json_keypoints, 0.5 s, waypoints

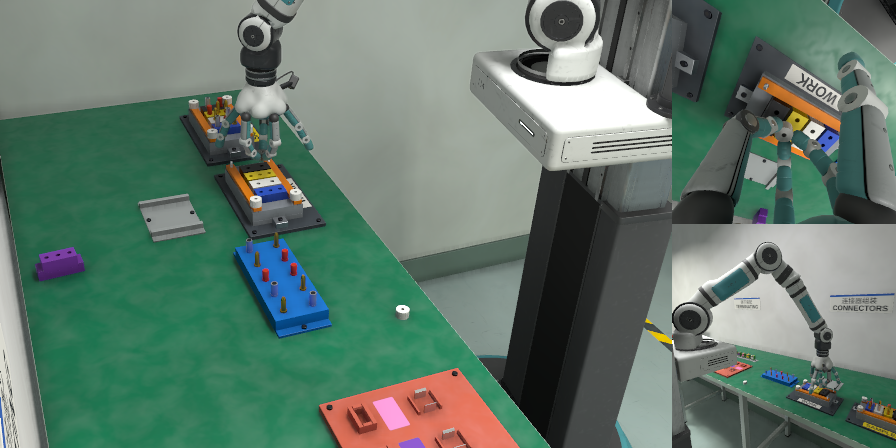R 525 -266 98, 0 1 -100, 27 96 1, 17, tips 0 -16 146, 93 -30 144, 10 13 146, -9 14 146, -89 -29 145. Base. Camera 797 1233 884, -23 -81 -53, -97 26 3
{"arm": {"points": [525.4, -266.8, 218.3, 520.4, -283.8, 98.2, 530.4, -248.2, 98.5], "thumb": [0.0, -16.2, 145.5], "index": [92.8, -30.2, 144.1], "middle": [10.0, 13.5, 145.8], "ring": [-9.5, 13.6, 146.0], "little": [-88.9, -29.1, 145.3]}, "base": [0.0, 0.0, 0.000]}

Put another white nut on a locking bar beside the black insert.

{"arm": {"points": [502.2, -311.5, 217.1, 506.6, -322.3, 97.2, 498.5, -301.5, 97.1], "thumb": [0.0, -4.8, 139.9], "index": [92.7, -30.2, 144.2], "middle": [4.6, 4.7, 140.8], "ring": [-3.5, 5.5, 141.2], "little": [-89.4, -28.6, 144.6]}}
